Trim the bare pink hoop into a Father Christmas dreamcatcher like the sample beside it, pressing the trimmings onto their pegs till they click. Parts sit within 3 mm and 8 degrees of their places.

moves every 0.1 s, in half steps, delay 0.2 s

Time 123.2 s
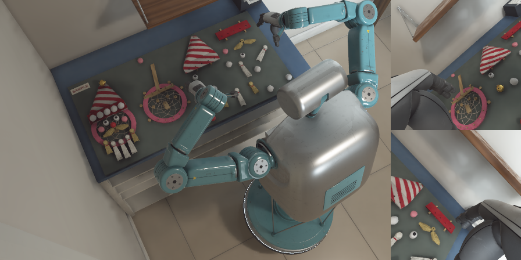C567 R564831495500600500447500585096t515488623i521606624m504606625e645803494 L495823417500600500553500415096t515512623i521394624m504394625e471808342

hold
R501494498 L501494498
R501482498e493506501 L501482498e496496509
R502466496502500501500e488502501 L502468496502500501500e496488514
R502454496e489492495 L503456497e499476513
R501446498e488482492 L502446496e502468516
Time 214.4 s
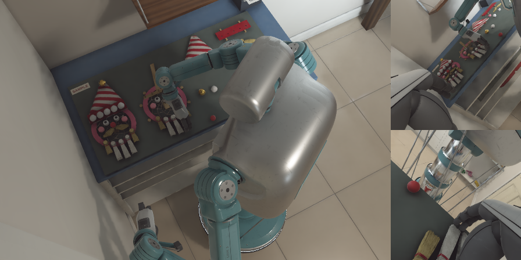C567 R476881425501600500545499411090t515493624i524599625m506598625e527815460 L456819304500600500529500404096t515512623i521394624m504394625e515810259

Rt500499500
hold
hold
R500498500
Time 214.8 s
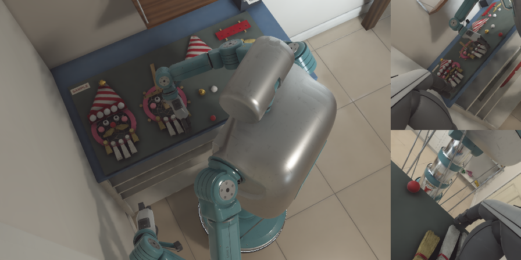C567 R476881425501600500545499411096t515489623i524602625m506604625e527815460 L456819304500600500529500404096t515512623i521394624m504394625e515810259

R500482500
R500466500e501486518
R500460500
R500464500
R500478500
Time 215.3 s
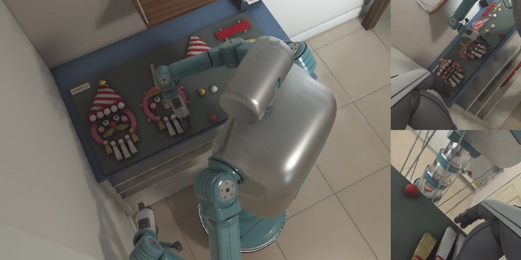C567 R476879425501600500545499411096t515490624i524603625m506604625e527813462 L456819304500600500529500404096t515512623i521394624m504394625e515810259

R500492500
hold
hold
Rm500499500
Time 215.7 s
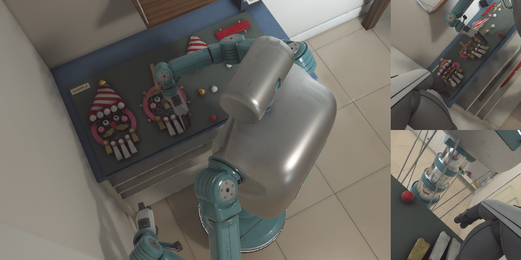C567 R476873425501600500545499411096t515490624i524603625m506604625e527812464 L456819304500600500529500404096t515512623i521394624m504394625e515810259

Ri498502499m499485499
Rt500499500i495502499m498457486
Rt500498500i493503499m499445462
Ri494503498m501461456
Rm501483469
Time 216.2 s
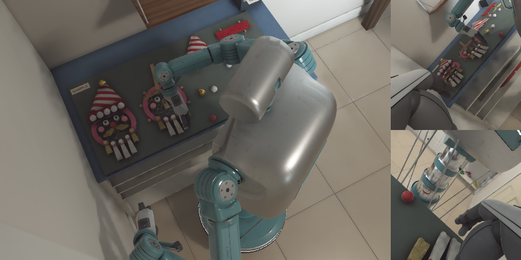C567 R476873425501600500545499411083t515489623i520602625m505572618e527812464 L456819304500600500529500404096t515512623i521394624m504394625e515810259

Rm501496488
Ri500501500m501498493
Rm500500495
hold
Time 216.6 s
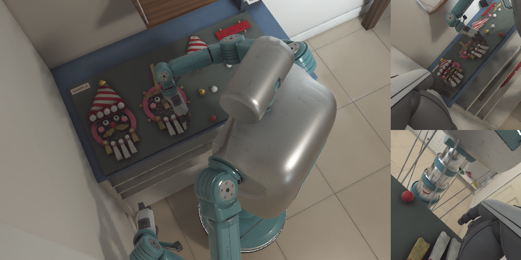C567 R476873425501600500545499411071t515488623i515605623m506543579e527812464 L456819304500600500529500404096t515512623i521394624m504394625e515810259

hold
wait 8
R505490509500508500500t500511502i500495502
R510482522500518500500t500516501i500489502
R521486546500536500500t500516497i500488501
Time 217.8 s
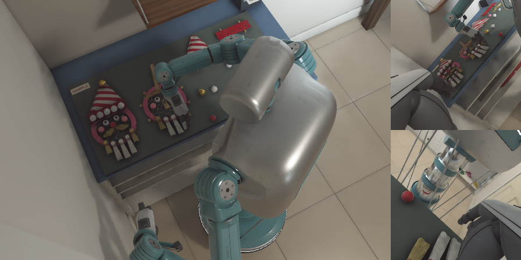C567 R476873425501600500545499411072t515488623i516606624m506544574e527812464 L456819304500600500529500404096t515512623i521394624m504394625e515810259

R530494566500554500500t500512491i500488496
R538500578500564500500t500512484i499490491
R540502581500566500500t500509486i500488483
R540502581500568500500t501511491i501489486
